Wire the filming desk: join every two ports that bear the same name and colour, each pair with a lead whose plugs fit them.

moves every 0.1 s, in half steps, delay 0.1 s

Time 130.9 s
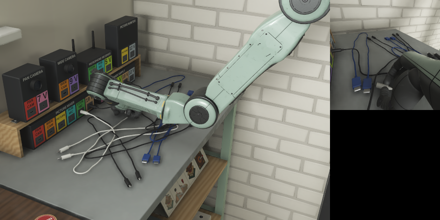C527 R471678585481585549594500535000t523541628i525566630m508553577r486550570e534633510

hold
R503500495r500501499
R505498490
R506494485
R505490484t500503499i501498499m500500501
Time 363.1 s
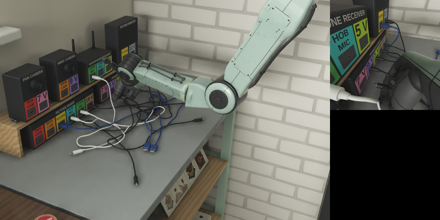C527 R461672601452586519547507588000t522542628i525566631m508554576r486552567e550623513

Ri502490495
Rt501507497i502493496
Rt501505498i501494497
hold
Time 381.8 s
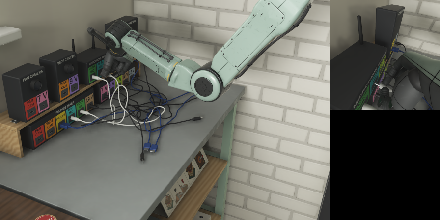C527 R453647601457589513541506591000t521541629i525565631m508554576r486552567e539616519

R496498501t502511495i501490494
Rt503512494i502489493
R496498501t503513494i503488493
hold
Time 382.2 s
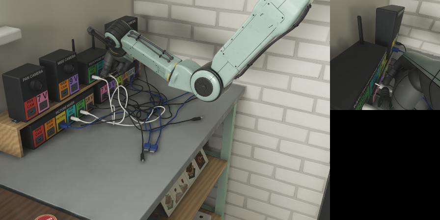C527 R453647601457589513541506591000t521542629i525565632m508554576r486552567e539616519

hold
Rt502511495i495491494
Rt503508496i493494496
Rt504507497i495495497
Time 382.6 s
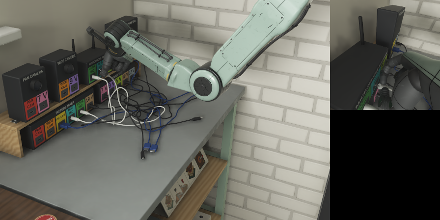C527 R452647601457589513541506591000t521541630i532563631m508554576r486552567e538616519

Rt505507496i500494496
Rt503508496
hold
Rt502509496i501493496
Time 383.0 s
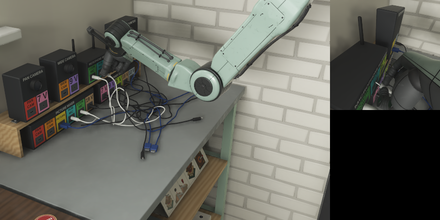C527 R452647601457589513541506591000t523541629i525565632m508554576r486552567e539616519

Rt502510496i501491495
Rt502511495
Rt501508496i501493496
Rt501507497i501494497
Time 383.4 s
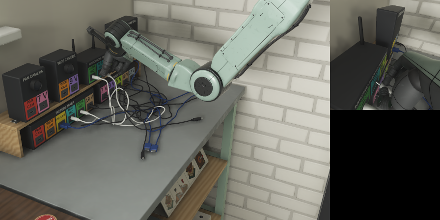C527 R452647601457589513541506591000t523541629i525565632m508554576r486552567e539616519

R506500498t502508496i502493496
R522500489t501507497i501494497
R540500482499498498500
R558496477499494498500t501507497
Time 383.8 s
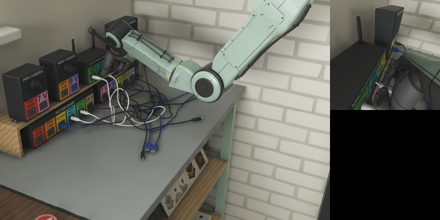C527 R454647600457589513541506591000t523541629i525565632m508554576r486552567e540617518

R570496477499486498500t501508497i501493496
R578506480501474496500t502509496i502492495
R581514484501468496500t502510495i502491494
R582520485501466496500t501511495i502490494
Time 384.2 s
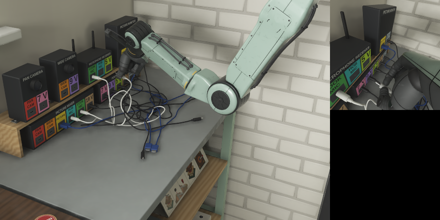C527 R469647595458590509530505595000t523541629i525565632m508554576r486552567e553624512

R582522485501466496500t501512494i502489493
R582524485503466495500t501513494
R580528486503466495500
R580530486501466496500
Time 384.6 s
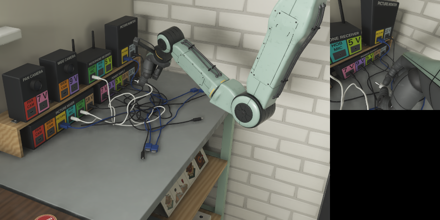C527 R487651591460592499505503600000t523541629i525565631m508554576r486552567e570630505

R580532486501466496500
R578534487503466497500
R576536487503466497500
R576538487503468495500
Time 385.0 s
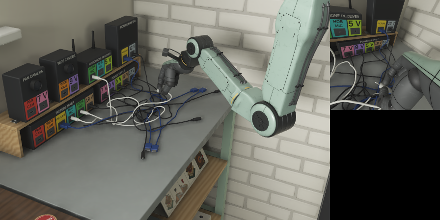C527 R505658588464593490479502598000t523541629i525565632m508554576r486552567e581632496

R576540487504468494500
R574544488505468496500
R566546489503470497500
R554546491501476497500
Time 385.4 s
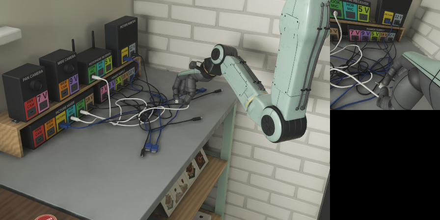C527 R522667584470594485455500590000t523541629i525565631m508554576r486552567e586633489

R538542494501486497500
R522532497501494497500
R512522498
Rt501509496i502491495
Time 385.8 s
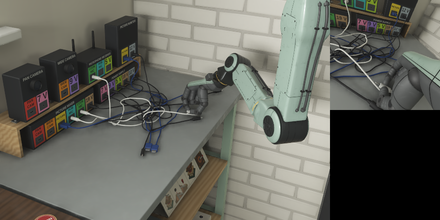C527 R531676583473595482445499583000t523542629i525565632m508554576r486552567e587633487

Rt499508496i501492495
Rt499509496i501491495
Rt500510495i502490494
Rt500511494i502488493
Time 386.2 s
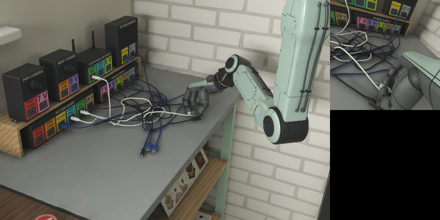C527 R531677583473595482445500583000t523542629i525565632m508554576r486552567e587632487

Rt500510495i502491494m500500501r500499501
Rt499503497i500499497m500499506r500498505
Rt499496500i499508499m500498509r500495509
Rt499493500i499511499m500499508r500497509
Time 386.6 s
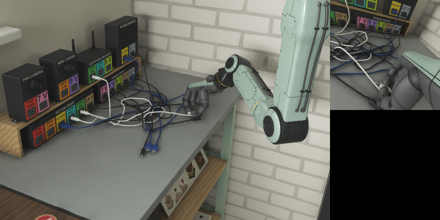C527 R531677583473595482445500583000t523542629i525566631m508553577r486551568e587633487

Rt499492502i499511500r500499508
Rt498493501i499506500m500500503r500501505
Rt498494501m500500505
Rt497496500
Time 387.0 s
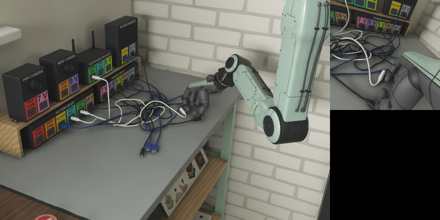C527 R531677583473595482445500583010t524536629i523578630m508552585r486548579e587633487

R499502498i500499500
R499494498
R500482500
R500474500t500501500
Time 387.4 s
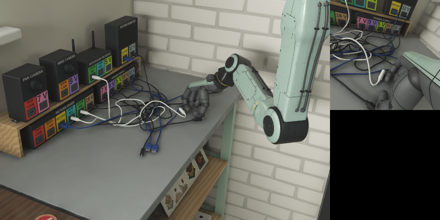C527 R531676583474595482445500583013t521533629i523577630m508552589r486548580e587633487

R506464504497500505500t501503500
R519456513493500511500
R531456523489500516500
R541466528486500522500
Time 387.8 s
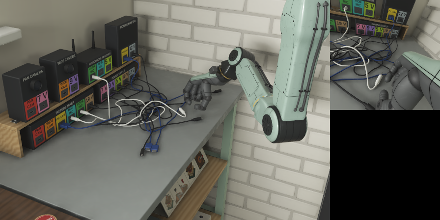C527 R533669584470593480445500584011t522535629i523577630m508552590r486548580e586633489

R538482525486500522500
R527500516490498514500
R513506508494500508500
hold
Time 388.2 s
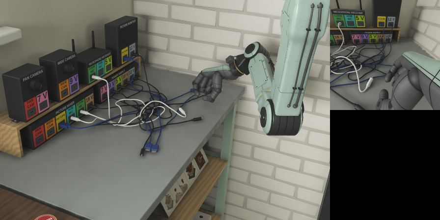C527 R540664589457586472445499583010t522535629i523577630m508552590r486548580e586632497

hold
R488484502499502498500
R477468506499510498500
R469462502500528500500
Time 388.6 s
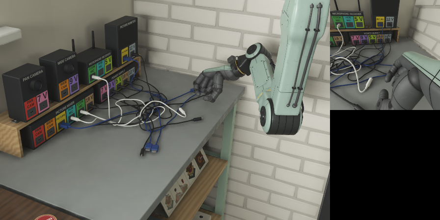C527 R540663589455585471446500584010t522535629i523577630m508552590r486548580e586632498

R469466496500544500500
R473472488500552500500
R477480487500554500500
R481486487501550502500
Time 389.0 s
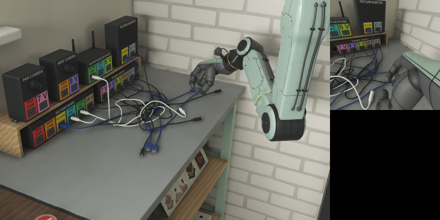C527 R533656589450585485472501596010t522535629i523577630m508552590r486548580e586633488

R483492487501546502500
R485496486500544500500
R485496486500544500500
R487498487500544500500
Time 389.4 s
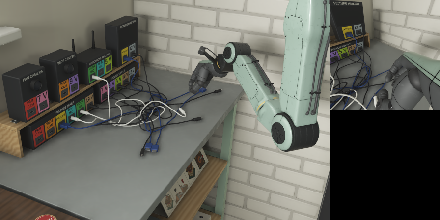C527 R529653587447585504508500600010t522535629i523577630m508552590r486548580e591632477

R489500487500542500500
R489504487500544500500
R489506485500546500500
R491506484500546500500
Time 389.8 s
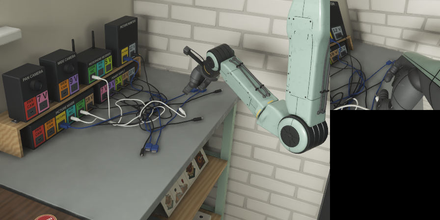C527 R527653585452585521541500591010t522535629i523577630m508552590r486548580e595631477

R492512482500550500500
R493520479500558500500
R497526478500556500500
R505536477497548499500
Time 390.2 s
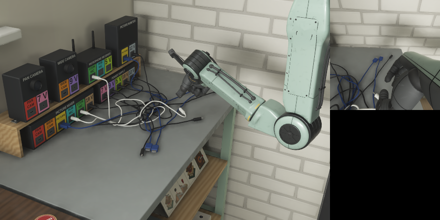C527 R525656581463584539573500569010t522535629i523577630m508552590r486548580e592632484

R510538480497532499500
R515534487
R513524494
R508512497
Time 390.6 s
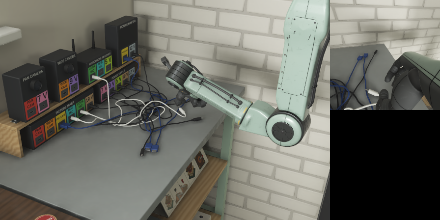C527 R527663577474584547587499549010t522535629i523577630m508552590r486548580e589632487

R500502500498500501500
hold
hold
hold
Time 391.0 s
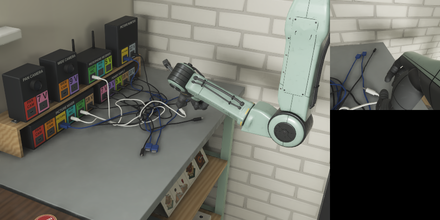C527 R528665577474585546587500549010t522535629i523577630m508552590r486548580e590632487

R499504504497504505500
R496512512495506510500
R492520520493508511500
R490526527493508511500
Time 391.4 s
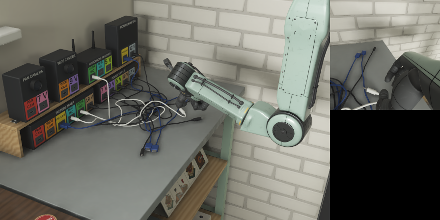C527 R527666578472584546588504547010t522535629i523577630m508552590r486548580e589632487

R489530529495506510500
R490532527497504509500
R492532520497504505500
R494528513
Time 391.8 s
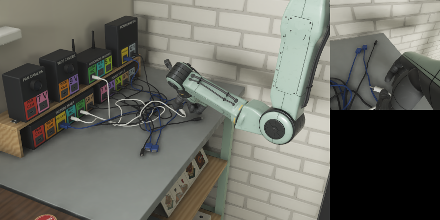C527 R525672584467584543590513542010t522535629i523577630m508552590r486548580e585633490

R497522505
R503514501
R509508501501506497500
R514504504501512497500
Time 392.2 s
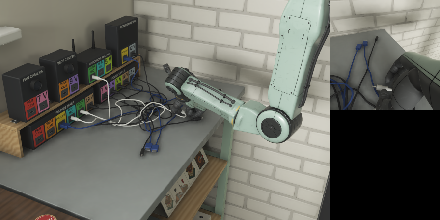C527 R524677586467584543590514541010t522535629i523577630m508552590r486548580e583632491

R516504505504516492500
R519504506504518488500
R516504505506516485500
R514504504506512485500
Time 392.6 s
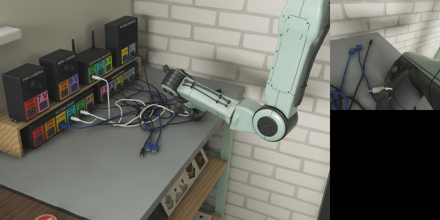C527 R528678587477585548595508531010t522535629i523577630m508552590r486548579e580632493

R504506499503508491500
R497508497
hold
Rr501500500
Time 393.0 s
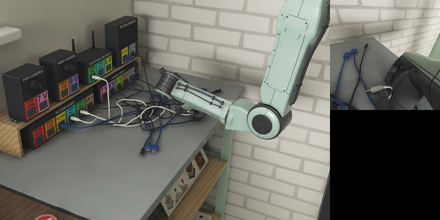C527 R530678587486585552597500525009t523536628i523577630m508552590r486548580e578632495

hold
hold
R498502501500492500500
R496498501500484500500
R497498505503476501500t499498500
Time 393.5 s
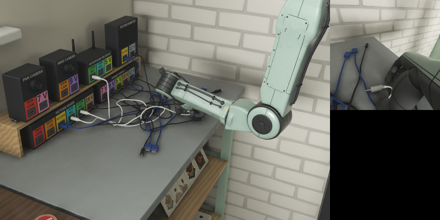C527 R529678587485585550596500528009t523536628i523577630m508552590r487549580e578632495

R496498508503470501500
R496498506502468499500t499498500r499500500
R496500506502466499500t499499501
R496502508501468502500
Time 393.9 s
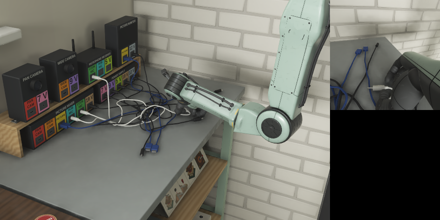C527 R528678588475585547588500547011t522535628i523577630m508552590r487549580e584633491

R496500506501474502500
R497504503500484500500t499500500
R498508501t499501500
R500508500
